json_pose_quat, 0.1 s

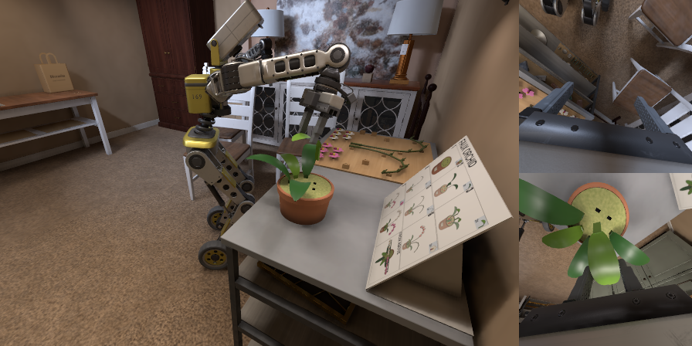R 332 -638 1022, -32 -16 -93, 45 -89 0, 45. L 303 278 1046, 14 0 -99, 0 100 0, 110. Base. Camera 169 -1275 1244, 4 88 -46, 100 -5 0
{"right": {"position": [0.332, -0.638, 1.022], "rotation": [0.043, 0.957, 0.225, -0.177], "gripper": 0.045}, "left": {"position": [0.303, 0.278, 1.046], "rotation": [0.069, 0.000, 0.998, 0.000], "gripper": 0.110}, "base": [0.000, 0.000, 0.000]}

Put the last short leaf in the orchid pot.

{"right": {"position": [0.333, -0.637, 1.022], "rotation": [0.044, 0.957, 0.225, -0.179], "gripper": 0.036}, "left": {"rotation": [0.069, 0.000, 0.998, -0.001]}, "base": [-0.019, 0.001, -0.055]}
